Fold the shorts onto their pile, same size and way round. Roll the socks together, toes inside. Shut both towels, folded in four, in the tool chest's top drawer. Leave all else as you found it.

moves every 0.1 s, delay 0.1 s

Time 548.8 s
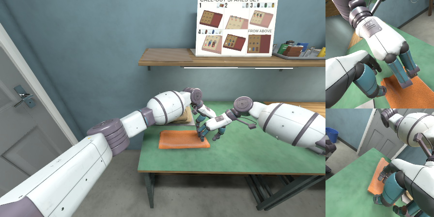C538 R562643363490599500401490498052t521522653i530594654m506594655e647576272 L561646385496600500400496498052t521478653i530406655m506406655e447591321 E500537

hold
hold
R500500500
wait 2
R499506499 L500506500
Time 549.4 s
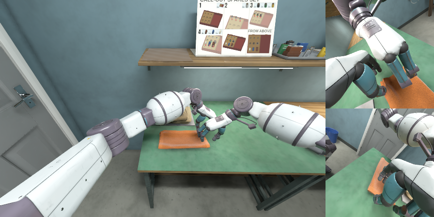C538 R562643363490599500401490498052t521522653i530594654m506594655e647576272 L561646385497600500400497498052t521478653i530406655m506406655e447591321 E500537

R498512499 L500511499
R498514499 L500514498
R498513499 L500513498
R498513498 L500514498
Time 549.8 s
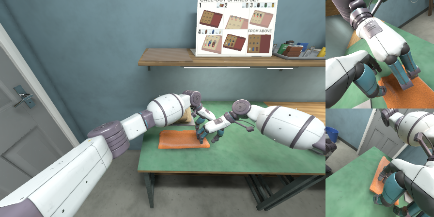C538 R561649362490599499401490498052t521522653i530594654m506594655e646578272 L561651384497600500400497498052t521478653i530406655m506406655e447594319 E500537

R498512498 L500513498
R499508499 L500508499
Lt501499500
hold
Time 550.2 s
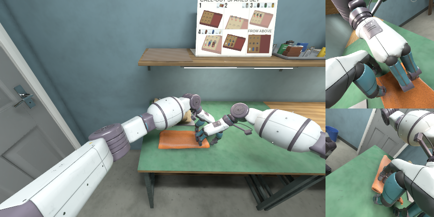C538 R560652362490599500401490498052t521521653i530594654m506594654e645580272 L561654384496600500400496498053t520479653i530406655m506406655e448596319 E500537

hold
R499501500500500501500t501504500i500497500m500497500 L499502500500500501500t501496500i500503500m500504500
R498502500t501502500i500499500m500499500 L498502500t501498500i500501500m500501500
R498502500500500501500t501508500i500496500m500498500e500498501 L498502500500500501500t501493499i500504499m500503499
R497502500500500502500t501511499i500495499m500498499 L498502500500500501500t501498500i500502500m500502500
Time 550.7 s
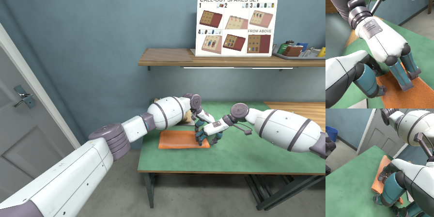C538 R560652362489599500401489498051t521521653i530592654m506593654e645580272 L560655384495600500400495498049t520477653i530408655m506408655e448595319 E500537

R496502500t501515498i500492499m500496499 L497502500499500501500t501497501i500504500m500505500
R497502500500500502500t501514498i500492499m500495499 L497502500499500501500t501497501i500503501
R497501501t501511498i500493499m500495499 L497501500500500501500t501497501i500504500m500505500
R498500501500500501500t500508498i500494499m500495499 L497502500t501496500i500505500m500505500
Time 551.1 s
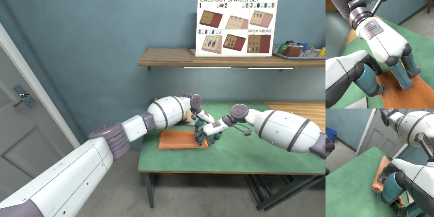C538 R558652362486599500401486498029t522537651i530584653m506588653e645580272 L559655384493600500400493498040t520472653i530412655m506413654e448594319 E500537

R497500500t500506499i500495499m500495500 L496502500t501493500i500506500m500505500
R496500500i500495499m500496500 L495501500t501496500m500505500
R496500500t500504500i500496500m500496500 L496501500500500499500t501496500i500505500m500505500
R497500500500500501500t500504500i500496500m500496500 L496502500t501496500i500505500m500505500
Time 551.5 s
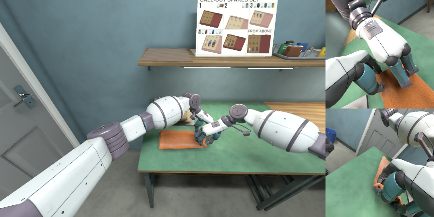C538 R557652362486599500401486498017t523543650i529578652m506582653e645581272 L557654384492600500400492498028t521466653i530418655m506419655e447594319 E500537

R497500500t500505499i500496500 L496502500499499498500t500493500i500505500m500505500
R497500500t500505499i500496500m500496500 L496501500t501495500i500505500m500505500
R496500500t500505499i500496500m500496500 L496501500500500498500t501496500i500506500m500505500
R497500500t501505499i500496499 L496501500500500498500t501496500i500506500m500505500
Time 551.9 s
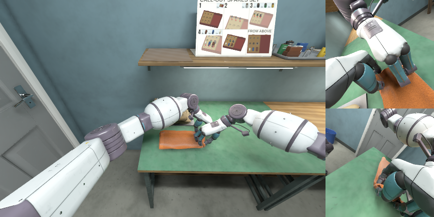C538 R556652362485599500401485498011t522546650i529575653m506578653e645581273 L556654384494600500400494497017t521461653i530424655m506425655e445596319 E500537

R498501500t501506499i500496499m500497500 L497501500500500498500t501496500i500506500m500505500
R498501500t501507499i500495499m500497500 L498502500i500506500m500505500
L498502500t500496500i500506500m500506500
R499500500t501507498i500495499m500497500 Lt500495500i500507499m500506500
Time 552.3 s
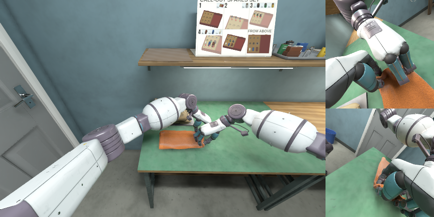C538 R555652362485599500401485498007t522547651i530573653m506575653e644581273 L555654384497600500400497498007t521458653i530430656m506431655e442597319 E500537

Rt501508498i500494499 Li500508499m500506500
Rm500497499 Lt501498499i500509498m500507499
Rt501509497i500494498m500497499 Lt501493498i499506498m500504498
Ri500493498m500496499 Lt502486496i499510496m501505497
